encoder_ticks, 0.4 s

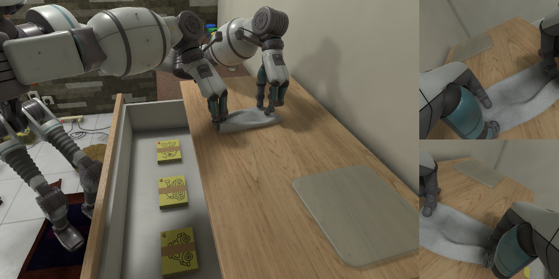R joints 142 1 -96 83 68 -96 119, 797 229 969, 10 13 -99, 82 -58 1, 0, tips 24 50 147, 25 70 149, 9 53 89. L joints 102 43 -30 75 77 -89 -15, 890 357 970, -6 -13 -99, -81 59 -3, 15, tips 22 -32 152, 23 -80 153, 8 -54 90. Torso joints 271. Camera 1126 -306 1377, -44 65 -62, 83 56 1
3659,2055,961,2989,2823,954,3397,0,24,50,147,25,70,149,9,53,89,3214,2533,1706,2899,2928,1030,1875,15,22,-32,152,23,-80,153,8,-54,90,271

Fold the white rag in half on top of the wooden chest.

3659,2054,960,2988,2822,955,3396,37,21,19,154,21,97,155,9,55,93,3212,2533,1707,2899,2928,1033,1874,1,22,-41,151,24,-74,153,8,-54,84,271
